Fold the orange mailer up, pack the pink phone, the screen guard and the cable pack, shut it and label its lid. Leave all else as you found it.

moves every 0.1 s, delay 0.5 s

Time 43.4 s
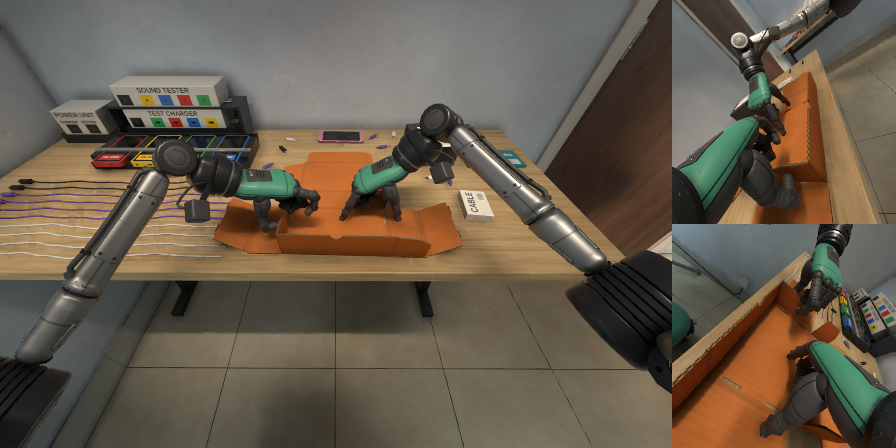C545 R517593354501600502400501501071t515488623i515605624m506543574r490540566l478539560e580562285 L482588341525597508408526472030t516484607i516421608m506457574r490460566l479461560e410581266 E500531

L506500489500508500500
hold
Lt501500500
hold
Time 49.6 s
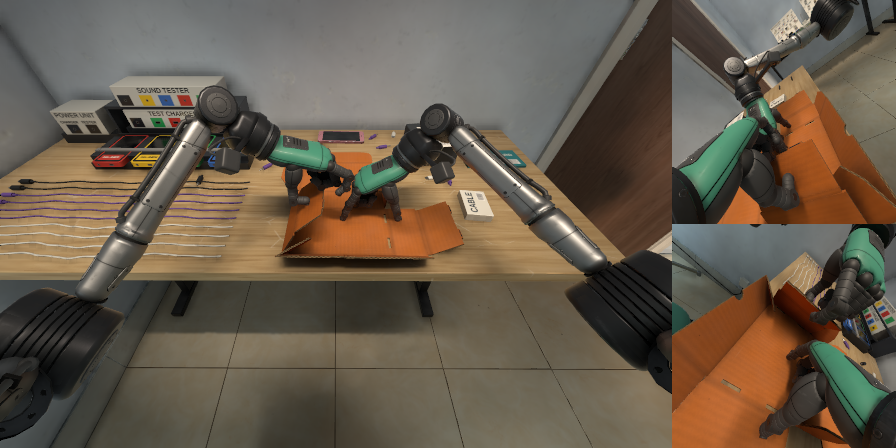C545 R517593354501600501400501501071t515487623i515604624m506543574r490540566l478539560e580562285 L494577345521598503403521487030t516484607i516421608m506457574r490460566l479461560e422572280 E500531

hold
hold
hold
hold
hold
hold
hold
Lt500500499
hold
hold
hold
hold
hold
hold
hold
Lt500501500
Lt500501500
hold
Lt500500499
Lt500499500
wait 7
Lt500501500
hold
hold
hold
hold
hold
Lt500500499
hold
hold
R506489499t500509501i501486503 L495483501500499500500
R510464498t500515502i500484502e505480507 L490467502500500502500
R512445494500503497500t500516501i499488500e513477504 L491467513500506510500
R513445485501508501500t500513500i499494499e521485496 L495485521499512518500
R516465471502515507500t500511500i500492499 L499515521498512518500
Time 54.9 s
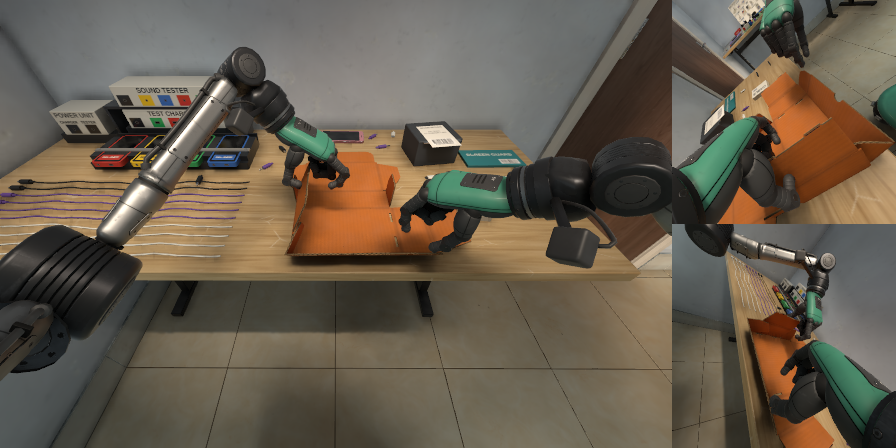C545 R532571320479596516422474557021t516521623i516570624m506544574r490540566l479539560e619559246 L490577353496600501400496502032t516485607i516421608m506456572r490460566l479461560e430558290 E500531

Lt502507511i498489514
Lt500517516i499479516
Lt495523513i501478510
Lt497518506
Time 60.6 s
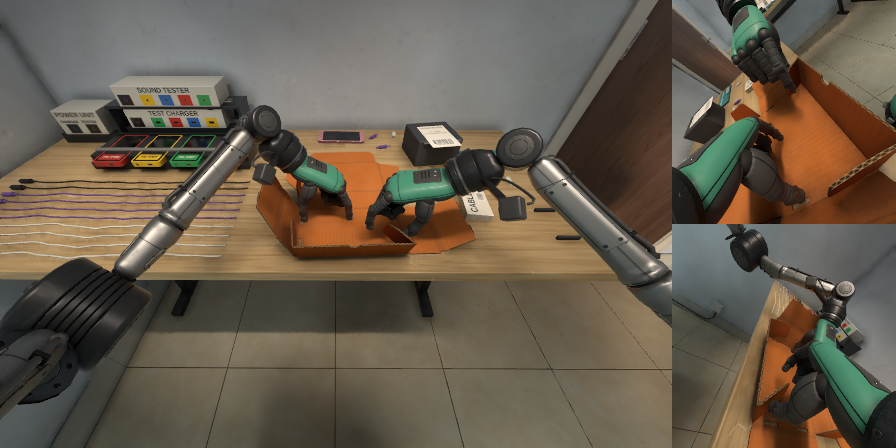C545 R522582334475597504404474514031t514515624i515578625m506544574r490540566l479539560e601570266 L496594353501600501400501497055t515501625i515407626m506456571r490460563l479461557e430567286 E500531

Rt502500500 Li501511501m500500497l500499498
Lm500500497
Rt502499500 Lm500499498r499499498l500499499
R502501503500500500500
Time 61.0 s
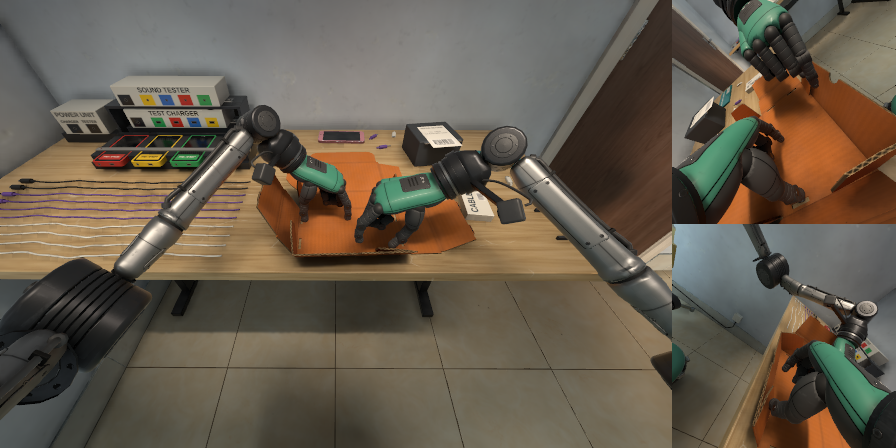C545 R518582328474597500403474498029t514517624i515578625m506544574r490540566l479539560e599571268 L496594353502600501400502497053t515501625i515410627m506456568r490460560l479461555e430567286 E500531

R502502504t502499500 Lt500483501i500512501m500499499r499499499l500499499
Rt502498500 Lr500498499
Ll500499499
Lt501481500i501515500
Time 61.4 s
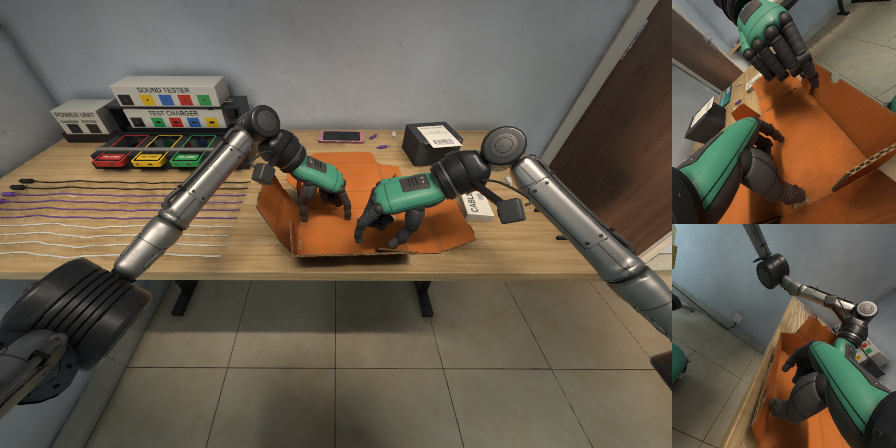C545 R517582328474597500403474498029t515517624i515578625m506544574r490540566l479539560e598571268 L495594353502600501400502497053t515501625i515410627m506456564r490459558l479460552e430567286 E500531

Rt501498500 Lt501479500i501517500
R501498503 Lt501478500
R502485504t500498500e502492505 Lt501480501i501516501
R505474507 Lt501483501i501512501
R514472512500502500500 Lt501485501i501510501
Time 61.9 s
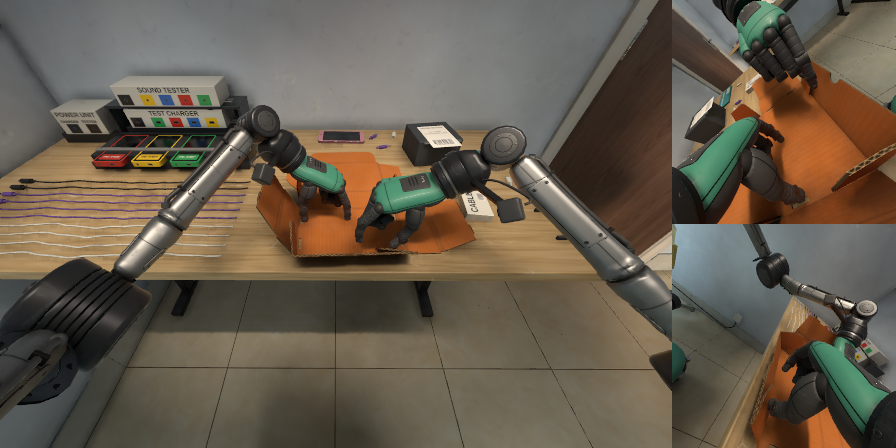C545 R518583329474597500403474498030t516516624i515578625m506544574r490540566l479539560e598571268 L495594353502600501400502497053t515501625i515410627m506455563r490457556l478458551e430567286 E500531

R524477517499504499500t499501500 Lt501486501i501509500
R537486523499505498500
R546495527499506498500
R550500529500507498500 Lt500488501i500508501
R551502527500507498500 Lt500492501i500504501
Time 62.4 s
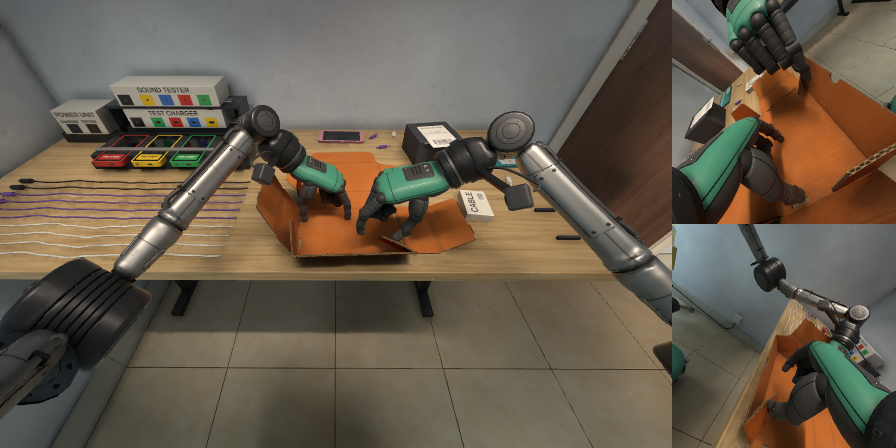C545 R518577329474597500403474498032t516514624i515578625m506544574r490540566l479539560e599568270 L495594353502600501400502497053t515501625i515410627m506455563r490457556l478458551e430567286 E500531

R551509523500506498500 Lt500494501i500501501
R550517518500504498500 Lt500496500i500499500m500500502r500501501l501500501
R548527512 Lt500494500i500502500r500501502
R541530506499501499500e509500490 Lt501489501i501507501r500500501
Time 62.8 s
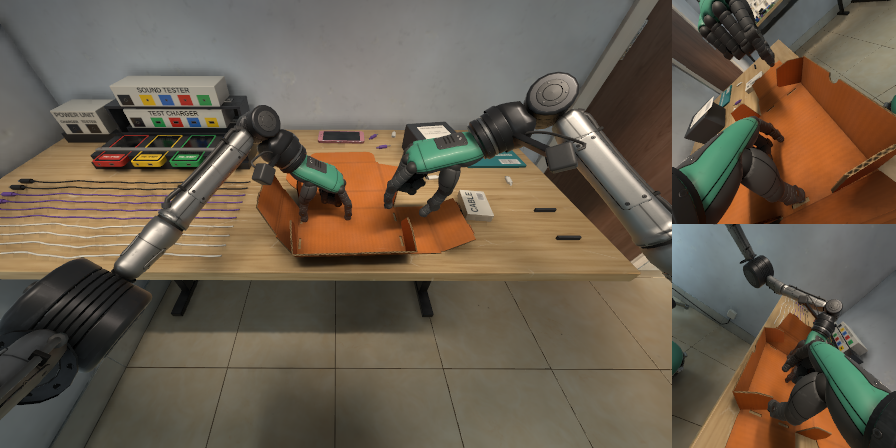C545 R529570336476597501403476503031t515515624i515578625m506544574r490540566l479539560e601563272 L496594353501600501400501497054t515501625i515409626m506455563r490457556l478458551e430567286 E500531

R525521503 Lt501488501m500500499
R509508502 Lt500492501i500503500r500499499
R501502502 Lt500494501i500501500
Lt500492501i500503500l500500499
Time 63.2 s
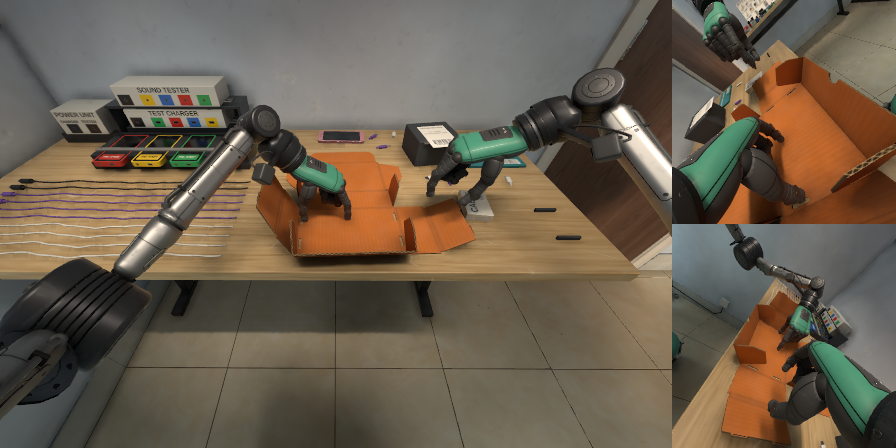C545 R553573346478598503403478513031t515515624i515578625m506544574r490540566l479539560e604561270 L495594353501600501400501497053t515501625i515410627m506455563r490457556l478458551e430567286 E500531

R500505502500500500500 Lt500495501i500501501
R500517502 Lt500496500i500499500m500500501r500501501l500500501
R498527502 Lt500497500i500498500m500501503r500501502l500501502
R492527502 Lt500493501i500502500
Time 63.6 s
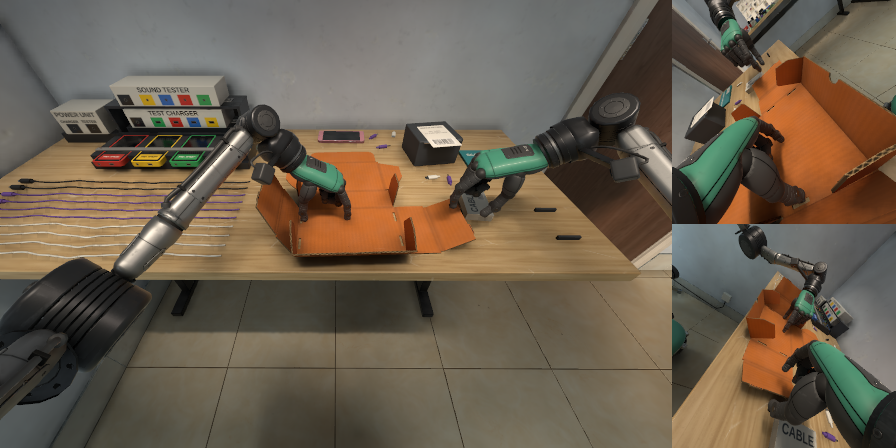C545 R564580348479598503403479514031t515515624i515578625m506544574r490540566l479539560e607560267 L495594353502600501400502497054t515501625i515410627m506455563r490457557l479458552e430567286 E500531

R485520502 Lt501490501i501506500m500500501
R479509502 Lt500493501i500502500m500499499r499499499l500499499
R476498501 Lt500494501i500501501
R478485501 Lt500496501i500499501r500500499
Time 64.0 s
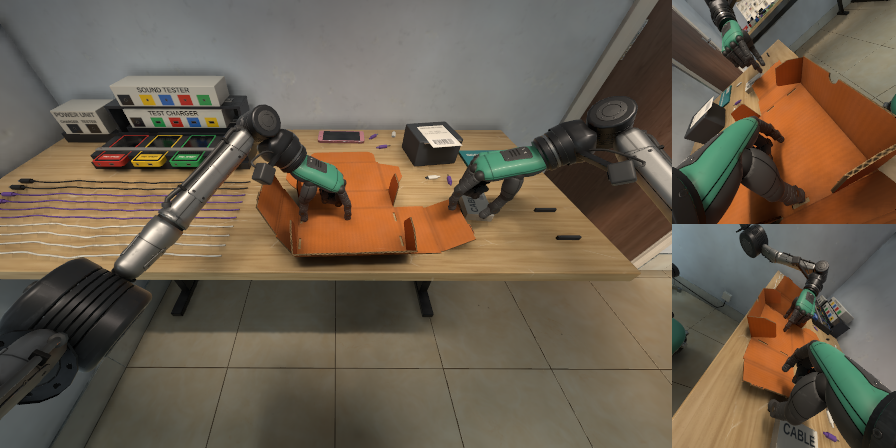C545 R564583348479598503403479514031t515515624i515578625m506544574r490540566l479539560e607561267 L496594353501600501400501497054t515501625i515410627m506455563r490457557l478458551e430567286 E500531

R481477501 Lt500498500i500497500m500501501r500501501l501501501
R481474502 Lt500495500i500500499m500501503r500501502l501501502
R480475502t500501500 Lt501489501i501507500
R478476502t500502500 Lt501480500i501515500m500500501
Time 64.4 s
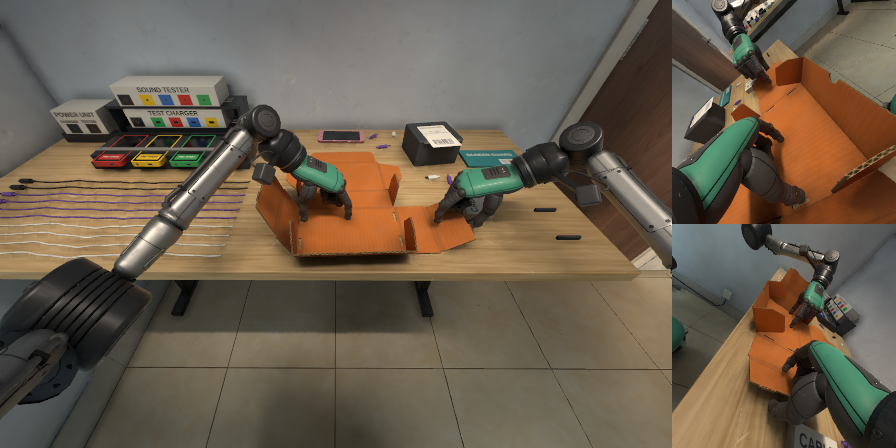C545 R559590348479598503403479514031t515515624i515578625m506544574r490540566l479539560e605565266 L495594353501600501400501497054t515501625i515410626m506456565r490458558l478459553e430567286 E500531

R476478502 Lt501485501i501511501m500499498r500499498l500499499
R473481502e493493510 Lt501490501i501506501m500500497l500499498
R471485501t501504500 Lt500498500i500501500m500500497
R468489501 Lt500502500i500499500m500500499
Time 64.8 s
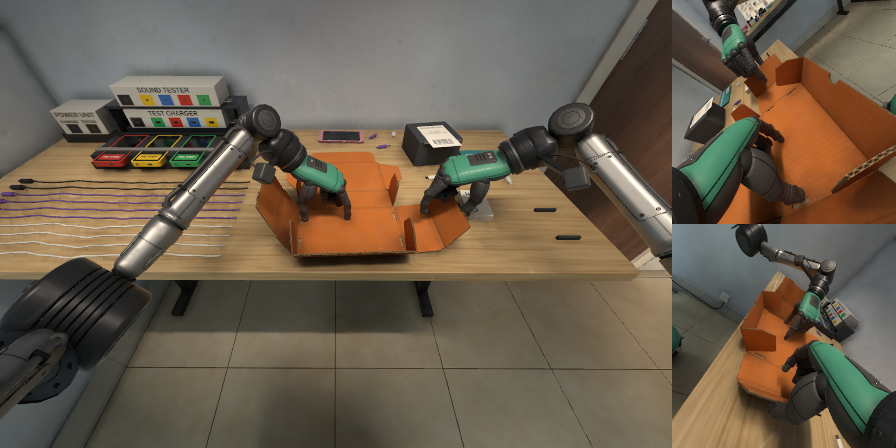C545 R549582347479598503403479514032t515514624i515578625m506544574r490540566l479539560e603564269 L495593353501600501400501497052t515500625i515410627m506456566r490458558l478459553e430567286 E500531

R467495501 Lt500504500i500497500m500500501r500501501l501501501
R466500501t500504500 Lt500505500i500496500m500500503r500501502l501501502
R467504501 Lt500506499m500501504r500501503l501501503
R468508502 Lt500507499i500495499m500501504r500501503l500501503
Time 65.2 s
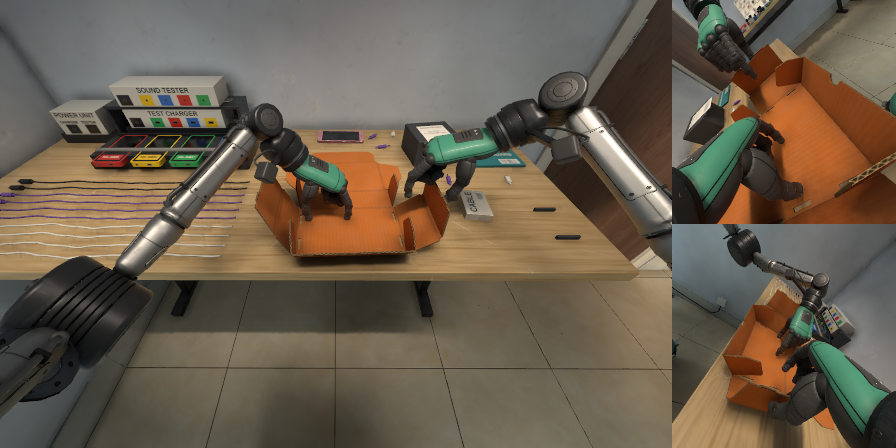C545 R539572347480598503403479514033t515513624i515578625m506544574r490540566l479539560e600561274 L496593353500600501400500497044t515493625i515412627m506455565r490457558l478459553e430567287 E500531

R471510502 Li500495499m500500503r500501503l500501503
R482508502 L499515501t500504500m500500503r500501503
R494504502t500501500 Li500495500l501500502
Lm500500502r500500502
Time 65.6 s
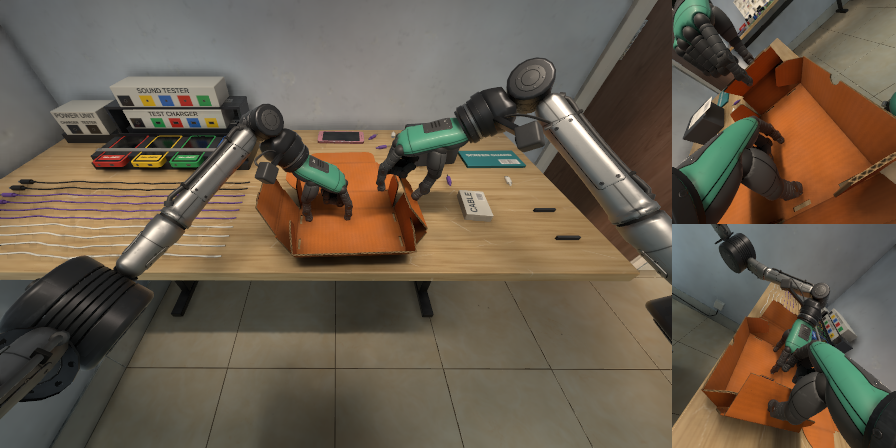C545 R526569346480598503403479513031t515515624i515578625m506544574r490540566l479539560e595561278 L496593353499600501400500497044t515493626i515412627m506456565r490458558l479459553e431567287 E500531

Lm500500502
R502498502t501504500i500497500 L500512501t501494500i501502500l500500501
R510481502t500509500i500491500 L500502500t501482500i501514500m500500499r500500499l500500499
R517465505501500500500t500511500i500488500 L501491499t502469498i502528498m500500497r500500497l500500498
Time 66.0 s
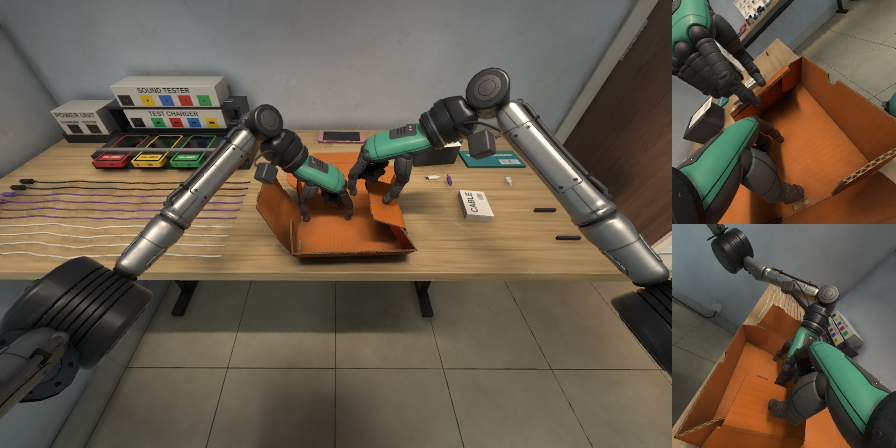C545 R515571346480598503403480513030t515516624i515578625m506544574r490540566l479539560e590563281 L496594353500600501400500497049t515497625i515410626m506456569r490459562l478460556e431567287 E500531

R522462512502499498500t501509499i501491499m500500499r500500499l500500499 L502484498t502463495i503536495
R522472519504498495500t501517496i502484496m500500497r500500497l500500497 L507482493502500502500t503463489i504536488m500500497r500500497l501499498
R521489532507496492500t501515496i502486496l501500497 L521490481505500501500t503469488i504528488m500500497r500500497l501499498
R520506543509494490500t501513497i501488497m500500497r500500497 L535499470507500501500t498514504i497486504m500500505r500501505l500501504
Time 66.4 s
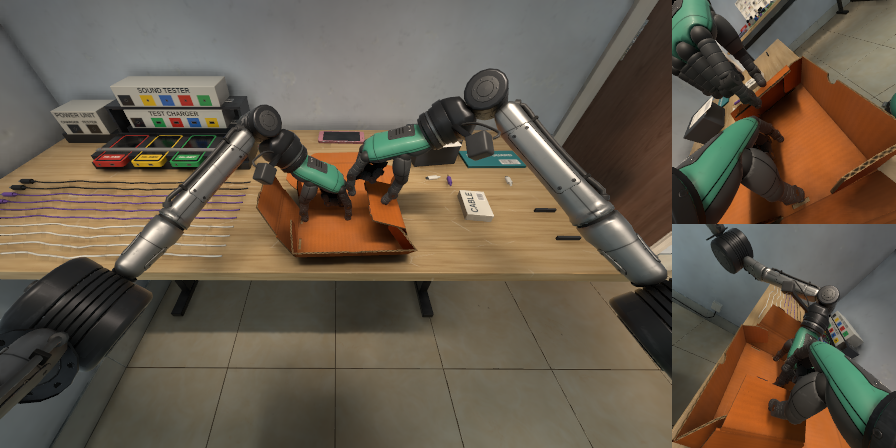C545 R515571346480598503403480514030t515516625i515578625m506544574r490540566l479539560e590563281 L496594353501600501400501497052t515500625i515409626m506456572r490459564l479460558e431567287 E500531

R520516547509494488500t499492503i498508503m500500503r500500503l500500502 L542503465508500501500l500501505
R518521544509495489500m500500502r500500502l500500502 L539502468508500500500
R510519526507497493500t499489503r500500502 L523501480
R503511509m500500501r500500501l500500501 Lt500502500
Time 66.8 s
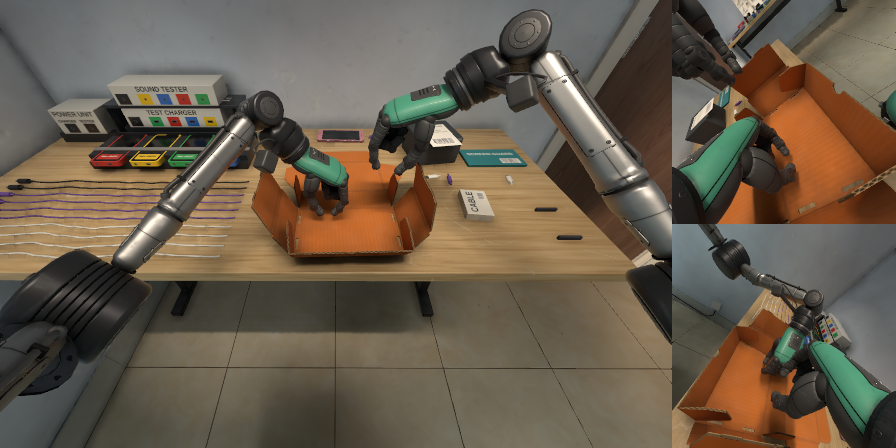C545 R523557350483598505402482512010t516529624i516564624m506544573r490540565l478539559e590555283 L496588351497600501400497497000t517462621i518445621m506456569r490459561l479460556e430565287 E500531

L499501499500500500500
L499501500
hold
R499508501 L500498500
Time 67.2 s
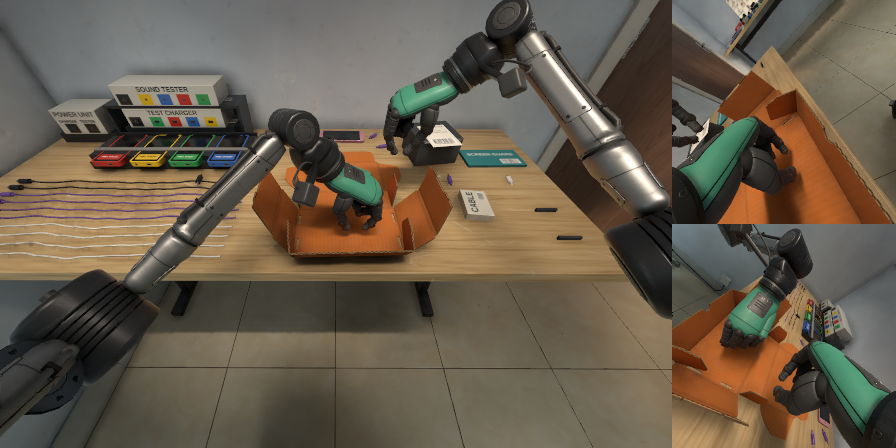C545 R530561366495599515400494503001t516536623i516559624m506544572r490540564l479539558e581546290 L510588340496599511400496497011t515471624i515434625m506457573r490460565l479461559e432571283 E500531

R498524503501499498500 L501497500
R497529503501498498500
R498518502
hold
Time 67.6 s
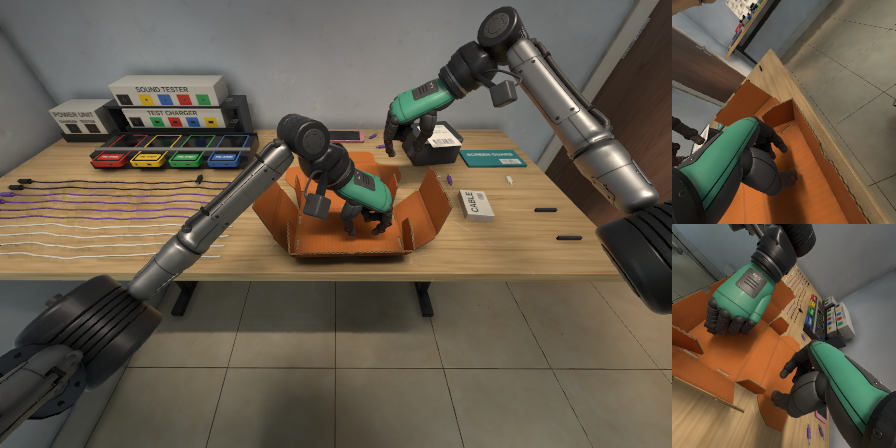C545 R532564371498598520400498501011t515528625i515565625m506544574r490540566l478539559e580546290 L514589337496599514400497497016t515475624i515431625m506456574r490460566l479461560e432572283 E500531

hold
hold
L500500500
hold
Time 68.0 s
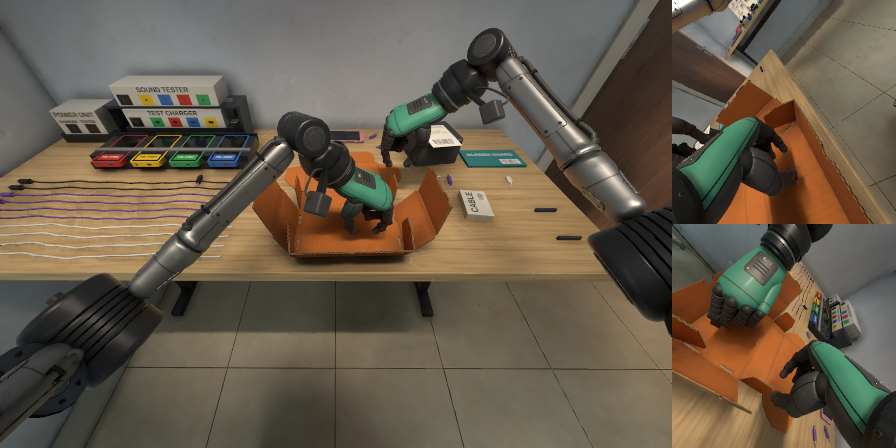C545 R531572372500598520400500500011t515528625i515565625m506544574r490540566l478539559e579549290 L514588337496599514400497497016t515475624i515431625m506456574r490460566l479461560e433571283 E500531

R499499498
R499499497
hold
hold
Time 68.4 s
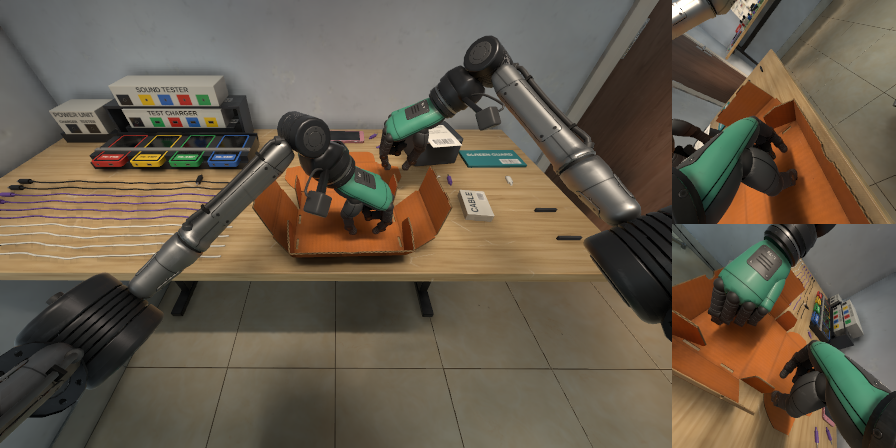C545 R531573372500598521400500500011t515528625i515565625m506544574r490540566l478539559e579549290 L514588337496599514400497497016t515475624i515431625m506456574r490460566l479461560e433571283 E500531

R500502500t500502500i500499500 L499501500
R501514501t500507500i500495500 L498509499
R501526501500501500500 L496517499500501500500
R501529501t500506500i501495500 L497519499
R501522500t500505500i501495500 L499515500
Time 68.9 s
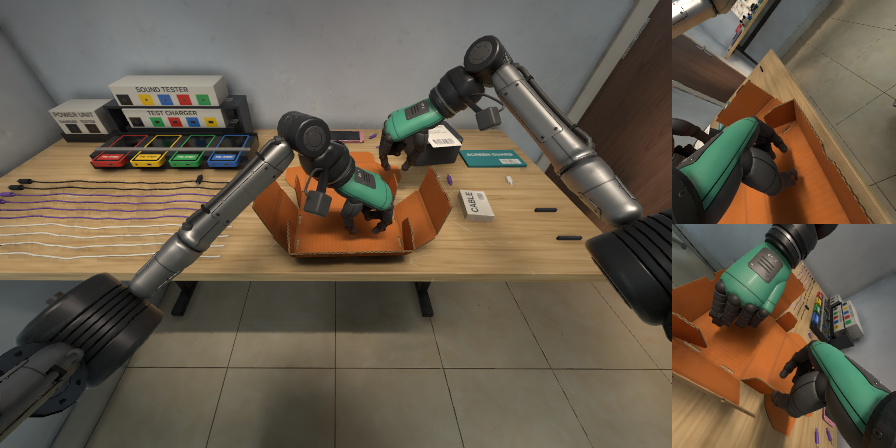C545 R531573371500598521400500500011t515528625i515565625m506544574r490540566l478539559e580550290 L514588337496599514400497497016t515475624i515431625m506456574r490460566l479461560e433571283 E500531

R500512500t500505500i501495500 L500509499
Rt500505500i500495500 L499509499
R500501501t500505500i500495500 Li500498501
Rt500504500i501495500
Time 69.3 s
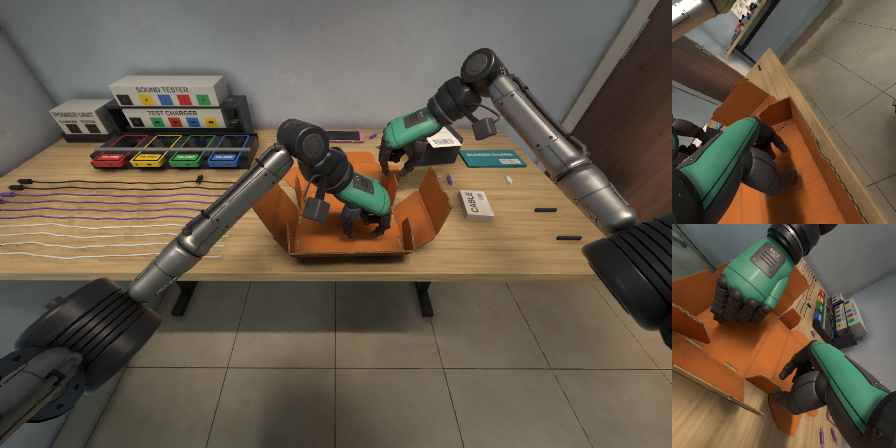C545 R531578372500598521400500500005t515533625i515562626m506544574r490540566l478539559e580552289 L513591337496599514400497497016t515475624i515431625m506456574r490460566l479461560e432573282 E500531

Rt500506498i501495498 L499509500499500502500i500497501
Rt501513494i502487494m500500497r500501498l501500498
R500500500t502521490i503481490r500500497 Li500497502
R498499498501500500500t503522490i504479490m500500497l501501497 Li501496502
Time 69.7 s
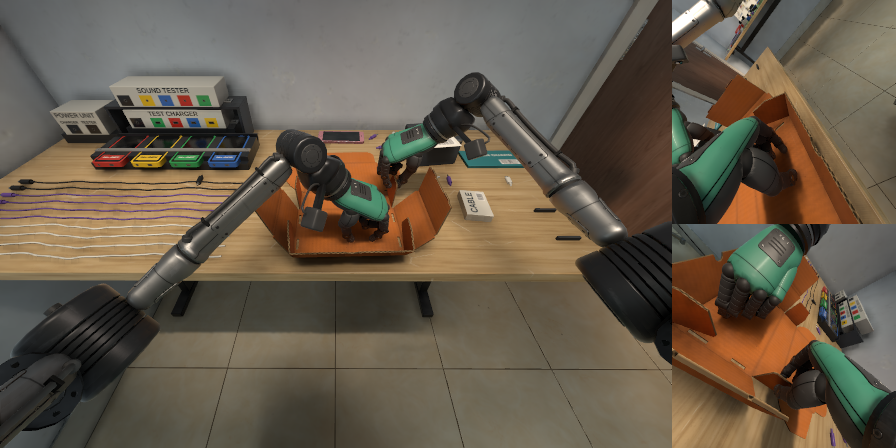C545 R531584372500598521400500501000t515539625i516556626m506544574r490540566l478539559e580555288 L513593337498599515400498497015t515475624i515433624m506456574r490460566l479461560e431574282 E500531

R497496491504500500500t502520492m500500497r500500497
R496494485506500499500m500500497r500500497l501500498
R498494480507500500500t503519492m500500497r500500497l500500498 Li500495501
R499495478507500500500m500500497r500500497l500500498 Li500494501
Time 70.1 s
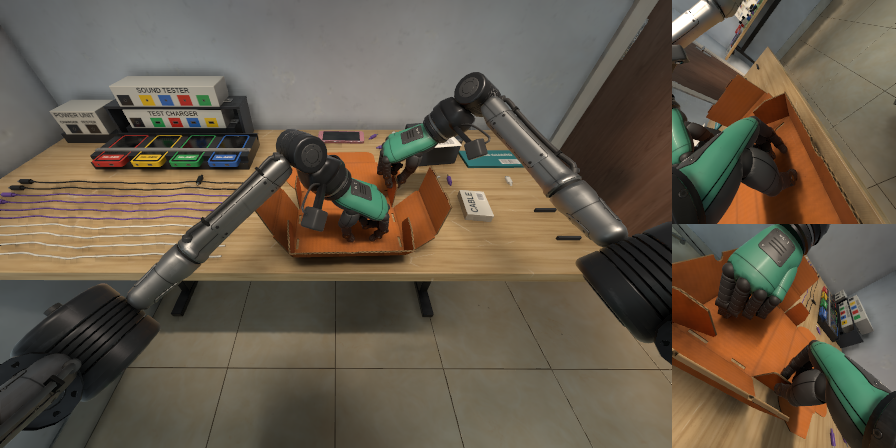C545 R531584372500598521400500501000t515541625i516555626m506544574r490540566l478539559e580555288 L513593337498599515400498497016t515475624i515433625m506456574r490460566l479461560e431574282 E500531

R499498477508499500500
R499501477507499500500t506520492m500500497r500501497l500501498e524509480 Li499493501
R499505477507499500500 Li499493502
R499509478506499500500m500500497l500501498 Li499493502
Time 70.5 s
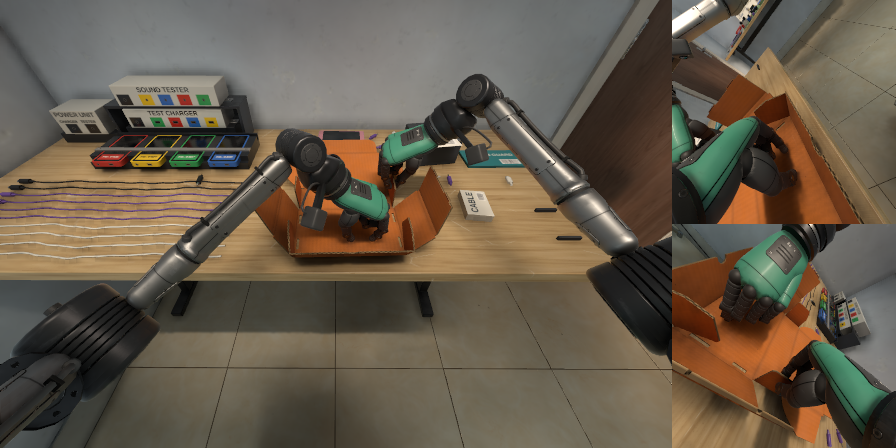C545 R530583369501597526400500501000t514542624i517554625m506544569r490540562l479540556e584558285 L513593337498599515400499497015t515475624i516433625m506456574r490460566l479461560e431574282 E500531

R499513479506499500500r499501498l500501498 Li499492502
R499514482505500501500
R499511488503500500500m500501499r499501499
hold
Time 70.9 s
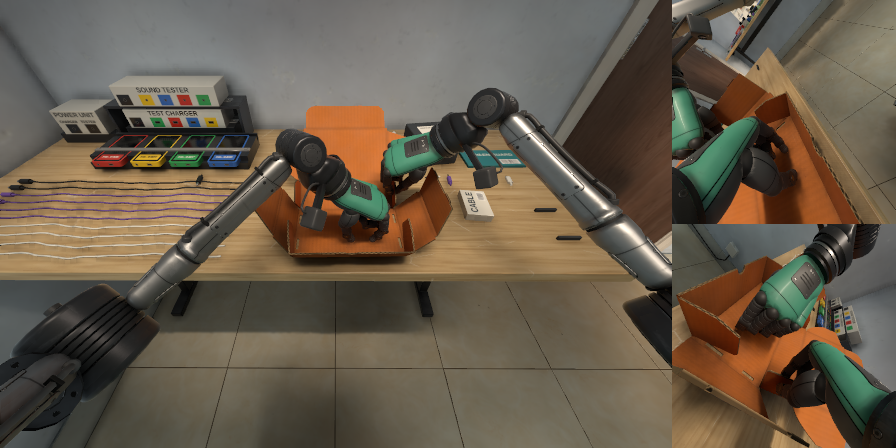C545 R531582361501593537400500501000t513542624i516554625m507544566r490540559l479540554e593562278 L513593337498599514400499498016t515475624i516433625m506456574r490460566l479461560e431574282 E500531

R499503498499499500500t506520491i504480491r500502500 Li499491501
Lr500499500
R499502499
hold
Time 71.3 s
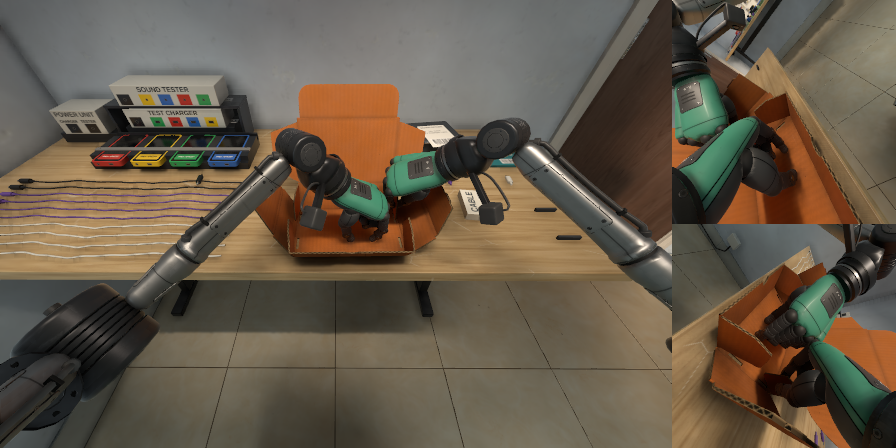C545 R531585355501589545400500501000t514542624i516554625m507544564r490541557l478541551e601566270 L513593337498599514400498498016t515475624i515433625m506456574r490460566l479461560e431574282 E500531

R499504497 Li498491501
R499506495 Li498490501
hold
hold
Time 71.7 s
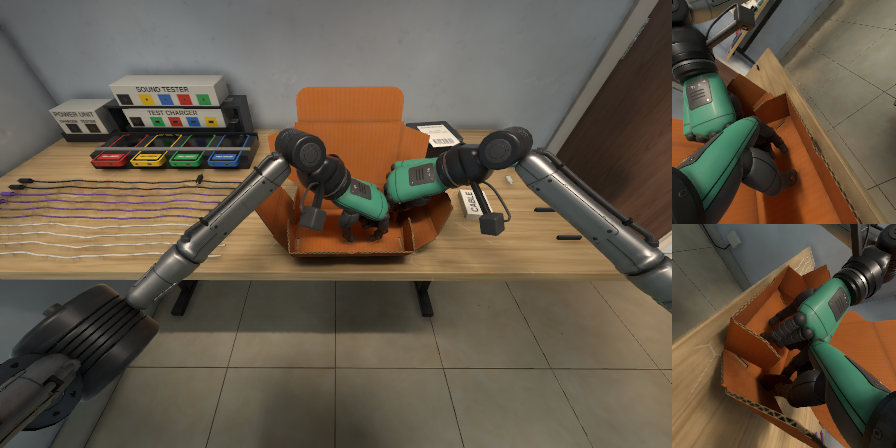C545 R531586353501588547400500501000t514542624i516554625m507545563r490543556l478542551e602566268 L513593337498599514400499498016t515475624i515432625m506456574r490460566l479461560e431574282 E500531

Li499490502
hold
L499506501t500498500i499496501
L495492501499499501500t500495499i500502500
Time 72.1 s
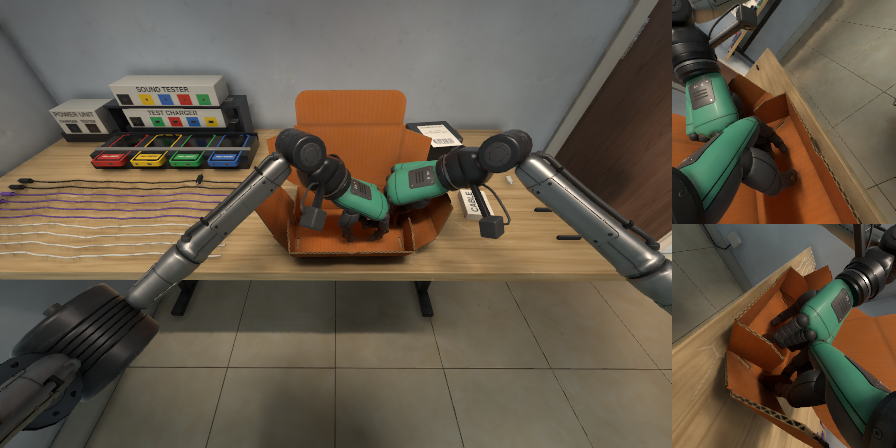C545 R531587352501588547400500501000t514542624i516554625m507545563r490543556l478542551e602567268 L513593337498599514400498498016t515475624i515432625m506456574r490459566l479461560e431574282 E500531

L489475500498499500500t501486497i502512497m500500497r500500497l500500498
L476461499495499497500t502480494i503521494
R499502498 L462459496493499494500m500500497r500500497l501500497
L453463496492499492500t499510503i498491503m500500502r500500502l500500501
L450468496493499491500i498486504r500500502
L446482497495500490500
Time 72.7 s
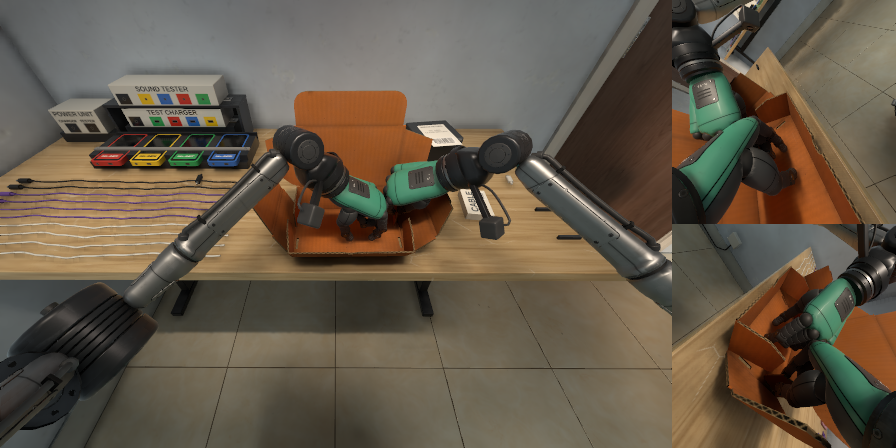C545 R530587352500588547400500501000t515542624i516554625m507545563r490543556l478542551e602567267 L512592336497599514400498497015t515474624i515431626m506456574r490459566l479461560e431574281 E500531

L446496497497500490500m500500501r500500501
L463502499t500502500
Rt506519492
L499501500
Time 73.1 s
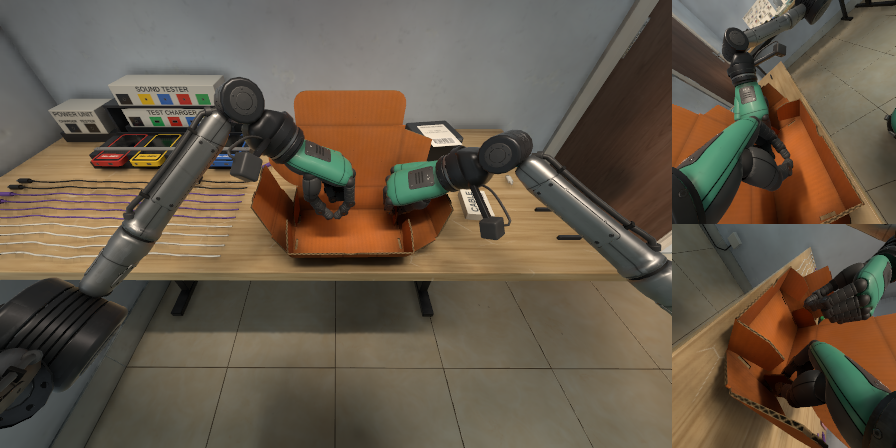C545 R530587351500588547400500501000t515542624i516554625m507545563r490543556l478542551e602567267 L496575335506600505400507495000t516464622i516442624m506456572r490460564l479461558e423570282 E500531

L501501500500500500500
hold
hold
hold
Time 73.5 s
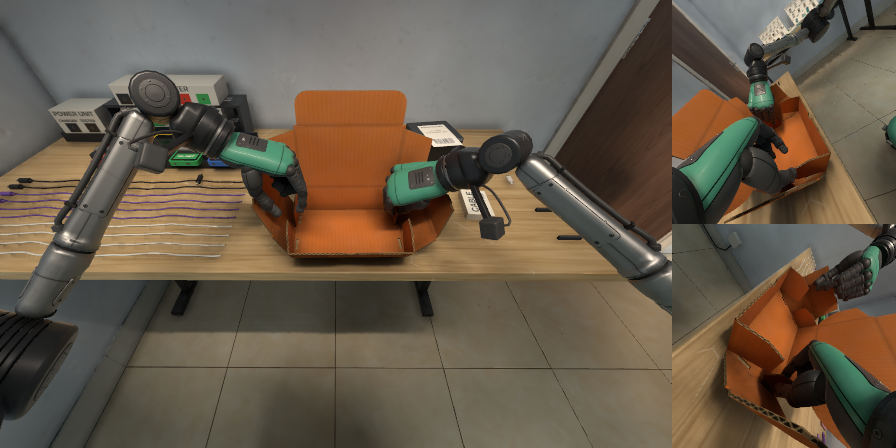C545 R530587351500588547400500501000t515542624i516554625m507545563r490543556l478542551e603567267 L479572334517598501402518495013t515473625i515433625m506456574r490460566l478461559e412572275 E500531

hold
L498511499t500498500i500501500
L496521499500501500500t500494500i500504500
L497525500
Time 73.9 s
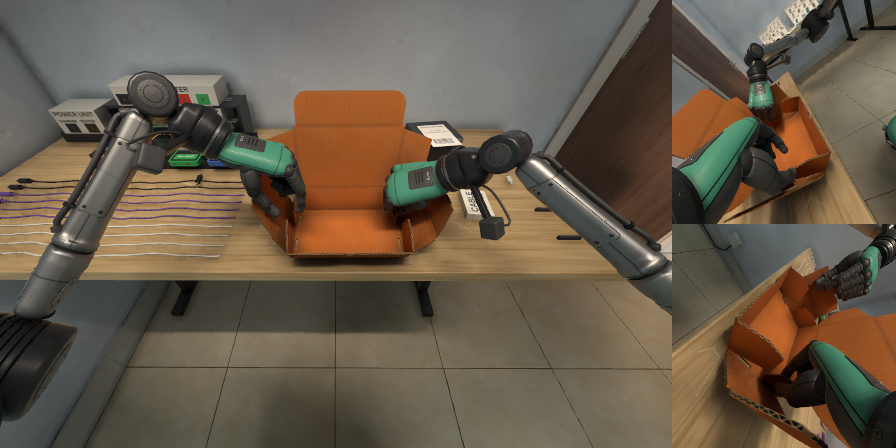C545 R530587351500588547400500501000t515542624i516554625m507545563r490543556l478542551e602567267 L479572334518598501402518495013t515473624i515433625m506456574r490460566l478461559e411572274 E500531

L499522500t500495500i500505500
L500514500t500495500i500505500
Lt500496500i500505500
Lt500496500i501505500
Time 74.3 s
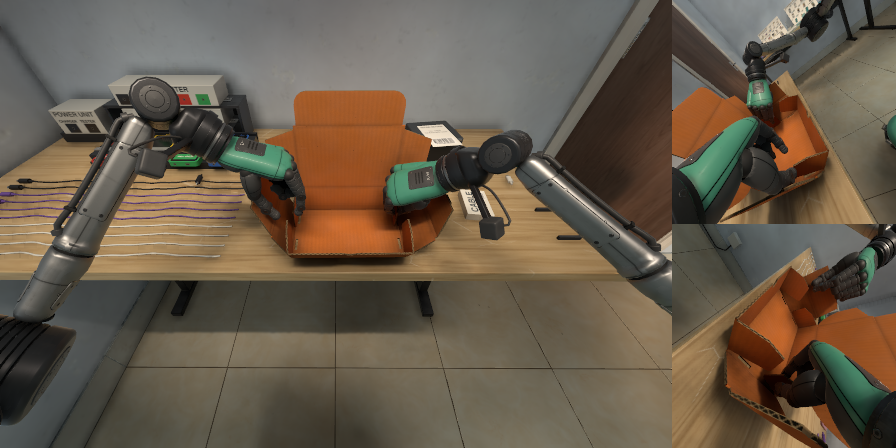C545 R530587351500588547400500501000t515542624i516554625m507545563r490543556l478542551e602567267 L479574334517598501402517495013t515473624i515433625m506456574r490460566l478461559e411573274 E500531

L500500500t500495500i501505500
Lt500495500i501505500
Lt500495500i501505500
Lt500498500i500505500
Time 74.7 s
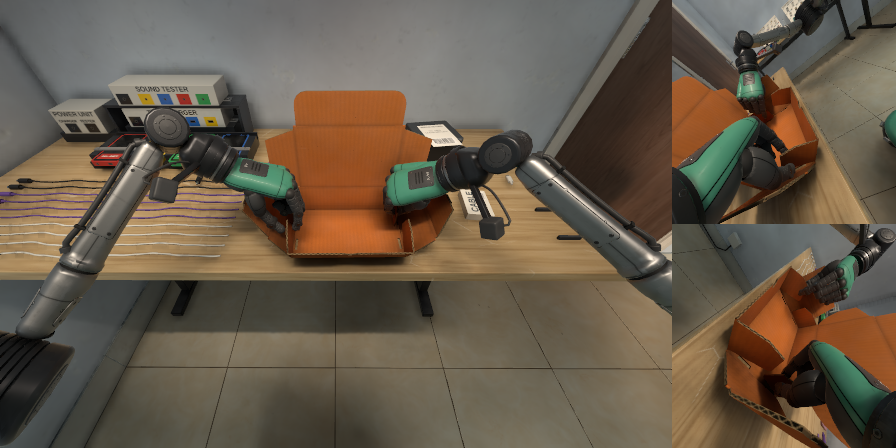C545 R530587351500588547400500501000t515542624i516554625m507545563r490543556l478542551e602567267 L478583334518598501402518495003t515466625i515440625m506456574r490460566l478461559e410576270 E500531

L500501501499500500500t501492497i501509497m500500499r500500499l501500499
L503503505496501500500t502483493i503516492m500500497r500500497l501500497
L505506510492501500500t503477489i504521489
L504509514488502499500m500500497r500500497
